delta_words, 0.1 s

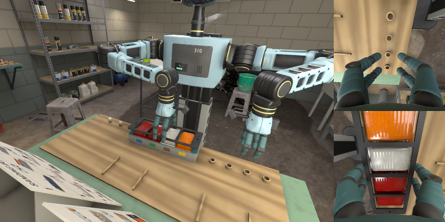R 8 376 545, 0 100 0, -38 0 -92, 102, tips 19 -59 132, 19 59 132, -19 59 132, -19 -59 132. L 291 345 408, 0 100 0, 38 0 92, 34, tips 19 25 131, 19 -25 131, -19 -25 131, -19 25 131. Base. Camera 464, 2 47 89, 100 -4 0

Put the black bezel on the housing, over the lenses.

R down 15 near 1 tipaway 0 close 15t500507502i500487502m500487502r500514503 L right 0 open 1t500500500i500500500m500499500r500500500
